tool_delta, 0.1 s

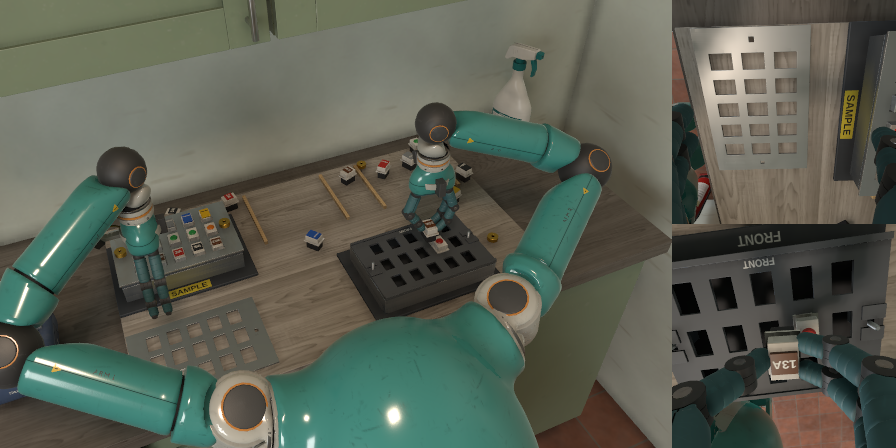R 161 835 942, 2 100 0, 95 -2 32, 17, tips 0 -17 145, 12 17 146, -12 17 146. L -341 788 760, -1 100 0, -31 0 95, 126, tips 0 76 146, 12 -74 147, -12 -74 147. Base. Camera 1880, -2 66 75, 100 3 0

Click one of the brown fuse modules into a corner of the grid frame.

R519451499500500495485t500511496i500491497m500490497 L500500500500500500499t500500500i500500500m500500500
